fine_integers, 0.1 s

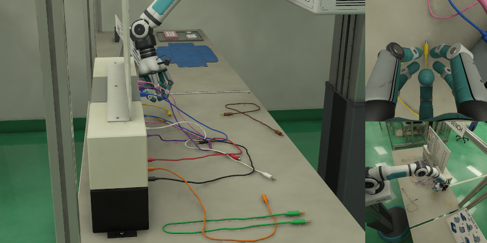R 663 31 92, -21 28 -94, 92 -27 -28, 28, tips 0 -25 147, 24 -8 146, 12 16 147, 13 -17 93, -19 -6 146. Base. Camera 815 1959 716, -12 -93 -35, -99 12 0
66283,3102,9184,-22562,-16373,107,2825,0,-2463,14659,2361,-803,14634,1228,1626,14673,1272,-1719,9335,-1949,-590,14615,0,0,0

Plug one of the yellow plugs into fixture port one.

66258,3065,7277,-22553,-16433,76,2847,0,-2468,14735,2368,-810,14631,1230,1613,14676,1250,-1734,9368,-1968,-617,14600,-2,-6,0
